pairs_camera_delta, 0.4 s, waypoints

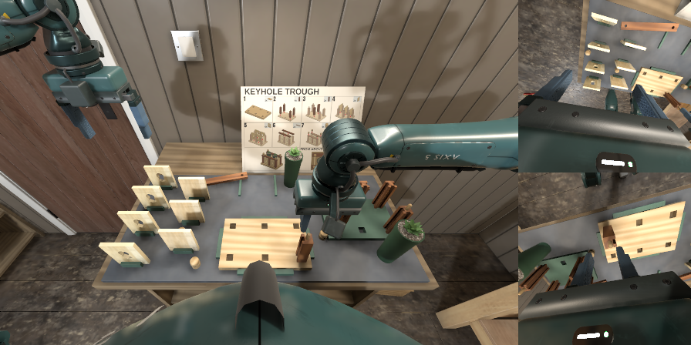R 119 111 437, -1 71 71, -100 -1 -1, 42. L -294 -85 432, 0 71 70, 100 0 0, 110. Base. Head 0 45. Camera 556, 0 -71 -71

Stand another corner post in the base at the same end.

R: position x=+92 y=-58 z=+37 rotation rx=-0.1 ry=+0.3 rz=-0.3 | L: position x=+0 y=+0 z=+0 | base forward=+0 left=+0 turn_left=+0.0
